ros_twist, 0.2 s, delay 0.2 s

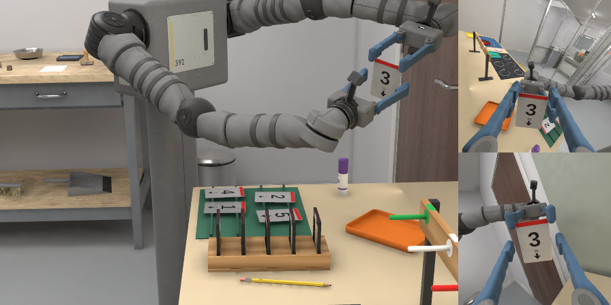R 698 44 304, 0 97 25, 98 5 -20, 94. L 712 41 363, -3 -97 -25, -98 -2 21, 64. Camera 1453 -1285 627, -65 69 -31, 73 68 -2

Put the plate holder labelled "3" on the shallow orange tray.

right_twist: {linear: {x: -0.032, y: -0.221, z: -0.052}, angular: {x: -0.18, y: 0.05, z: -0.17}}
right_gripper: {position: 0.094}
left_twist: {linear: {x: 0.000, y: 0.000, z: 0.000}, angular: {x: 0.00, y: 0.00, z: 0.00}}
left_gripper: {position: 0.055}
